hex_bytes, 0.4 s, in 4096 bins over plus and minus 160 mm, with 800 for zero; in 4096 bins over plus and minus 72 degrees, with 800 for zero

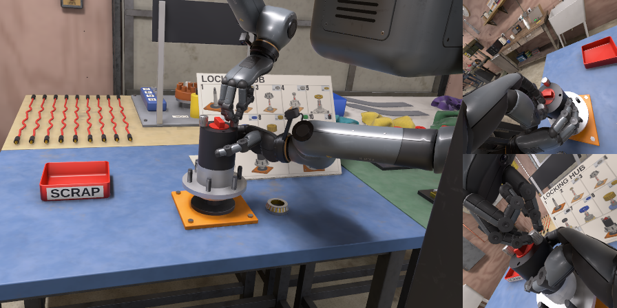R -1 341 931, -95 26 -15, -16 0 99, 77, tips 17 1 124, 28 94 125, 6 95 125, -17 94 121. L 31 271 944, -1 100 0, 63 0 77, 10, tips 16 -34 122, 25 -60 124, 6 -61 123, -13 -41 59. Base. Camera 505, 3 36 93, 100 -8 0

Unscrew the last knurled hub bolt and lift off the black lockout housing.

8008008008008008005A380080080080080080080080080080080D7F78017F48008037FB2B5FFF8008008008008008008008008007FE7F47F6800800800
